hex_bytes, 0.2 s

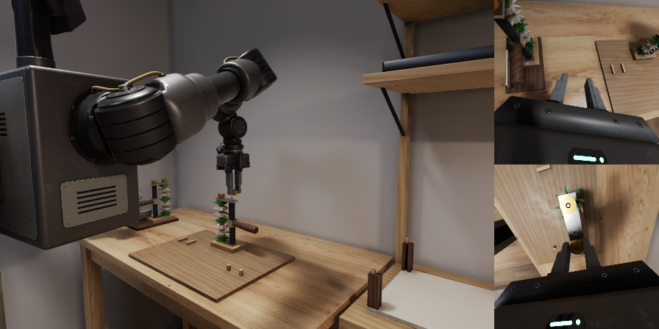R -46 199 1037, 1 100 0, 67 0 74, 25. L -431 248 1217, 63 71 33, 47 0 -88, 33. Base. Camera 418, 0 11 99, 100 2 0

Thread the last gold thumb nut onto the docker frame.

82180280F800800800DB3800800800800800800B35800800800
